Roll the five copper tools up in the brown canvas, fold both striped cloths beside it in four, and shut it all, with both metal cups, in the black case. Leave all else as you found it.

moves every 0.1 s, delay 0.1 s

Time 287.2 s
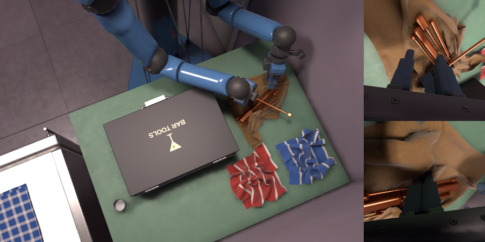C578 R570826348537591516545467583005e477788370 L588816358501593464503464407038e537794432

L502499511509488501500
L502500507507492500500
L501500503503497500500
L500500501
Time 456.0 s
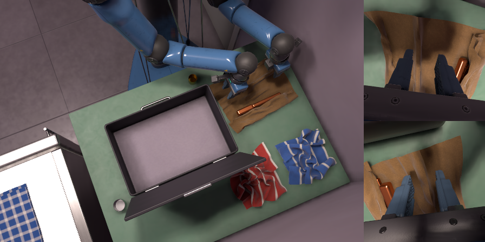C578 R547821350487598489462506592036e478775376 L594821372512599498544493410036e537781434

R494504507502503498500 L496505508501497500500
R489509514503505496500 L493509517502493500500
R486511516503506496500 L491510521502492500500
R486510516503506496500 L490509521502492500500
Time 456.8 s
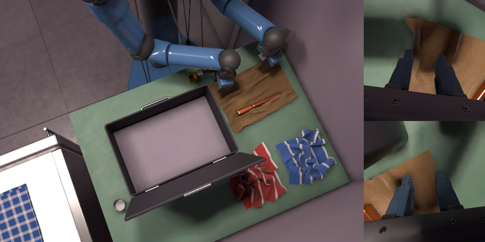C578 R538829361495600497475502597036e464780380 L588829386511599505560497420036e529778442

R499513502 L499512503
R500511502 L499511502
R500506501 L499507501
R499502500500500500497
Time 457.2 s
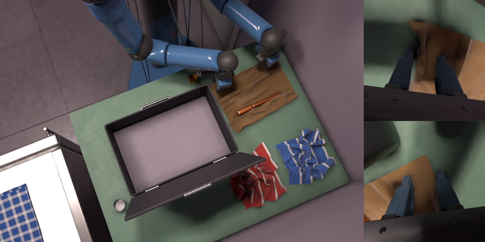C578 R538833361495600497475502597036e463780380 L588833387511599505559497420036e528778443

R499502500501500500508
hold
R500502500500500501500
hold
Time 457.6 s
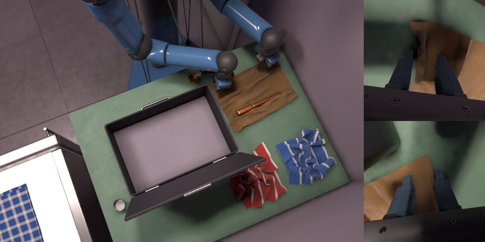C578 R538833361495600497475502597034e463780380 L588833387511599505559497420035e528778443

hold
hold
R500502499501500501497 L500502499500499500495
R500501498501500501493 L501502499500499500491
R500502497 L501502498
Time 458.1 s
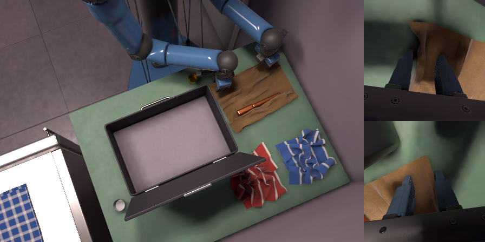C578 R538833361495600497475501597034e463780380 L588833387511599505560497420036e528778443

R500502497500500500493 L502502497500500500487
R500502498 L503502496
R501502498500500501497 L502502497500500500496
R501502497 L502501498
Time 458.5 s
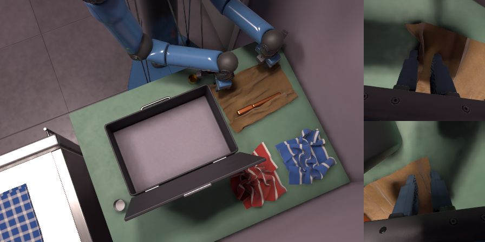C578 R538833360495600497475502597020e464780380 L588833386511599505560497420019e529779442

R500502497500500500497 L502501498500500500497
R500502497
R500502498500500501496 L501502498500500500497
R500502497
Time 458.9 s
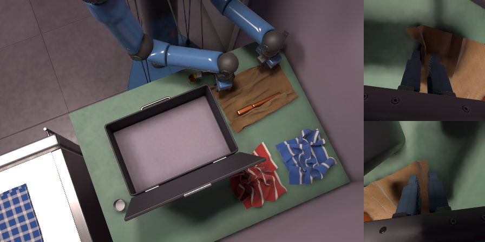C578 R539833359495600497475502597013e464780380 L589833385511599505560497420013e529779442

R500502497501500500494 L501501498500500500494
R500502496501500500494 L503501497500500500494
R500502495 L503502496501500500495
R500502496500500501495 L502502497
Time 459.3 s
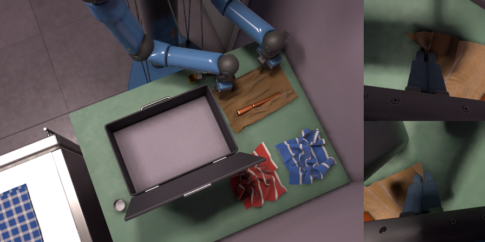C578 R539833358495600498475501597004e465779379 L589833384511599505560497420004e530779441

hold
hold
hold
hold
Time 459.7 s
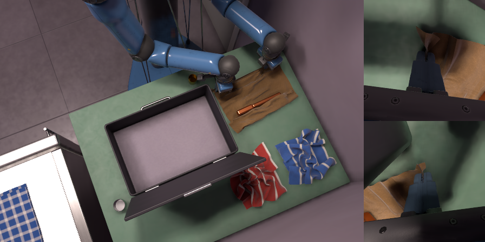C578 R539833358495600498475501597002e465779379 L590833384511599505560497420002e531779440

hold
L501501500
R500498499e500497500 L501498500e500497500
R500492499e500490500 L500492500e500490500
R500486500e499484500 L500486500e499484500
R499485500e499484500 L500485500e499484500
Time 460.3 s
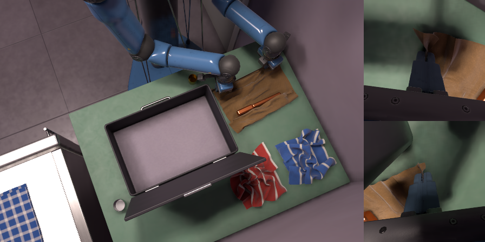C578 R539830357495600498475501597002e465776379 L590830383511599505560498420002e531775440

R499491500e499491500 L500490500e499490500
L500497500
hold
R500499500
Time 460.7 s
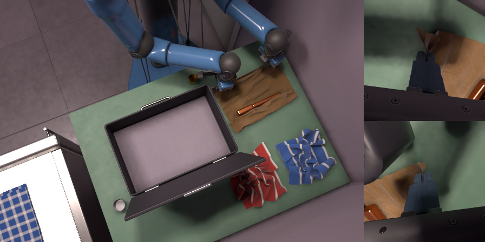C578 R539827358495600498475501597002e465773379 L590827384511599505560498420002e531773440

hold
hold
R500499500 L500498500500501500500
R501494498499498500500 L502493498500503500500
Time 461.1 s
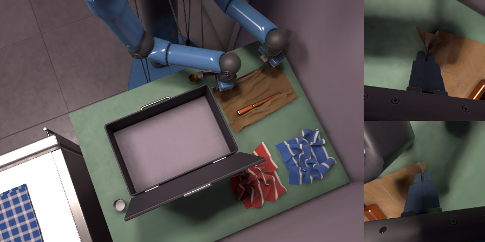C578 R539827358495600498475501597002e465773379 L590827383511599505560498420002e531773440

R503488496499497501500 L504488495500504500500
R504485496499496502500 L504486493500505500500
R504485496499496501500 L504485493500506500500
R503485496499496501500 L505485493500506500500
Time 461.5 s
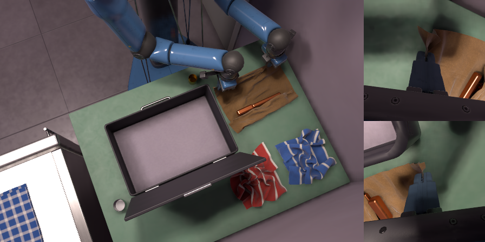C578 R541821356494600496470502595002e468772379 L592821381512599504553497415002e533774438

R503485495499497501500 L504485494500505500500
R504486495498497501500 L504486493499504500500
R504488494497498501500 L504488492498503499500
R504489493496498501500 L504489492497502498500
